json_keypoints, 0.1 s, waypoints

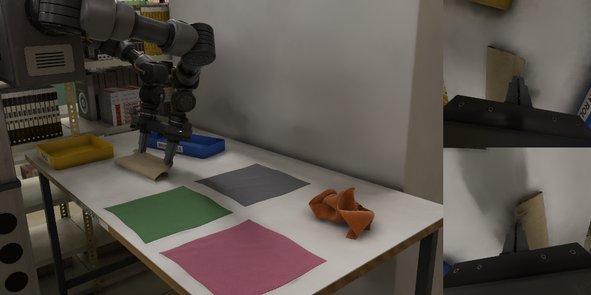R 420 -66 46, -34 4 -94, -94 -6 34, 2. L 411 109 45, -33 -7 -94, 94 5 -34, 2. Base. Camera -282 -1322 514, 57 77 -29, 80 -60 -4
{"right": {"points": [460.9, -70.5, 158.3, 430.4, -65.6, 41.8, 409.8, -66.9, 49.2]}, "left": {"points": [450.7, 118.1, 157.4, 420.8, 109.9, 40.9, 400.3, 108.8, 48.3]}, "base": [0.0, 0.0, 0.000]}

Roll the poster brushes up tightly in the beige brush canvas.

{"right": {"points": [458.9, -71.4, 159.4, 429.6, -66.7, 42.5, 408.0, -68.0, 50.1]}, "left": {"points": [449.7, 118.1, 158.1, 420.5, 109.9, 41.4, 399.0, 108.7, 49.1]}, "base": [0.2, 0.0, -0.001]}
